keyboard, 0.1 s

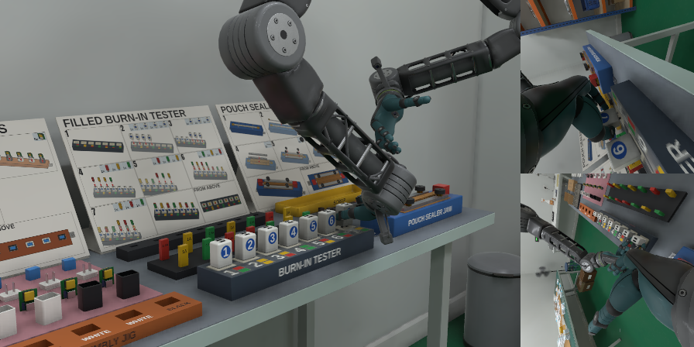R 303 134 1324, 42 -2 -91, -66 68 -32, 96, tips 15 -12 123, 21 106 124, 4 106 125, -13 107 122. L 178 328 1280, -64 40 66, -74 -7 -67, 20, tips 11 -25 123, 14 -73 125, 6 -45 63, -10 -44 55. Base. Camera 391, 0 18 98, 100 0 0

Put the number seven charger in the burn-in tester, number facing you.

L> d1 r9 x2
